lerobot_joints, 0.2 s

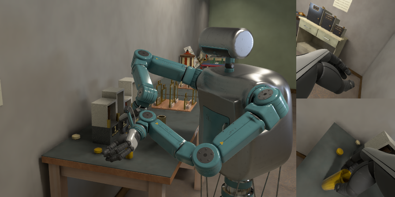R joints 122 31 -119 119 77 -92 140, 475 -193 102, -5 4 -100, 59 -81 -6, 33, tips 15 21 124, 21 68 125, 4 70 126. L joints 63 5 -61 89 -29 -111 151, 647 107 168, 93 1 -38, 1 -100 0, 14, tips 15 -33 124, 21 -62 125, 4 -61 125. Torso joints 237. Base. Camera 883 1066 612, -36 -90 -25, -93 37 1
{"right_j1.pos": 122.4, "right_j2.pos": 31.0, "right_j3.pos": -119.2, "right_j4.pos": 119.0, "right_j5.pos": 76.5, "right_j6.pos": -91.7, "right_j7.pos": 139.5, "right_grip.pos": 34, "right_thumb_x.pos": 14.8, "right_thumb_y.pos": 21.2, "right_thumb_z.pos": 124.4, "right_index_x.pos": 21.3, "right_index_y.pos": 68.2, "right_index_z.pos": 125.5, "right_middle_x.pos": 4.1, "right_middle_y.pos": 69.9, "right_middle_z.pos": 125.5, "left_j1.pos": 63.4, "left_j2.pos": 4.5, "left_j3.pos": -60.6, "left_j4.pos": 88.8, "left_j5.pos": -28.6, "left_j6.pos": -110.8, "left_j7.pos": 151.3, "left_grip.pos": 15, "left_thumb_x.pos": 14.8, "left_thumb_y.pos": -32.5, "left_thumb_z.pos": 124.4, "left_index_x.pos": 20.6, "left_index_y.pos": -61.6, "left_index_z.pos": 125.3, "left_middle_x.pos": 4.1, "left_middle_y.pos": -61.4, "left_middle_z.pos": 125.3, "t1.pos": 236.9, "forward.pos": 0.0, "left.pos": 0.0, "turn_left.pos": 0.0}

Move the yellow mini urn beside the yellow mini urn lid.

{"right_j1.pos": 122.0, "right_j2.pos": 30.5, "right_j3.pos": -119.5, "right_j4.pos": 118.8, "right_j5.pos": 76.1, "right_j6.pos": -91.9, "right_j7.pos": 139.9, "right_grip.pos": 19, "right_thumb_x.pos": 16.1, "right_thumb_y.pos": 41.6, "right_thumb_z.pos": 120.1, "right_index_x.pos": 20.6, "right_index_y.pos": 54.5, "right_index_z.pos": 121.7, "right_middle_x.pos": 4.3, "right_middle_y.pos": 63.1, "right_middle_z.pos": 123.4, "left_j1.pos": 63.4, "left_j2.pos": 4.6, "left_j3.pos": -60.6, "left_j4.pos": 88.8, "left_j5.pos": -28.6, "left_j6.pos": -110.8, "left_j7.pos": 151.4, "left_grip.pos": 15, "left_thumb_x.pos": 14.8, "left_thumb_y.pos": -32.5, "left_thumb_z.pos": 124.4, "left_index_x.pos": 20.6, "left_index_y.pos": -61.7, "left_index_z.pos": 125.4, "left_middle_x.pos": 4.1, "left_middle_y.pos": -61.8, "left_middle_z.pos": 124.7, "t1.pos": 236.9, "forward.pos": 0.0, "left.pos": 0.0, "turn_left.pos": 0.0}
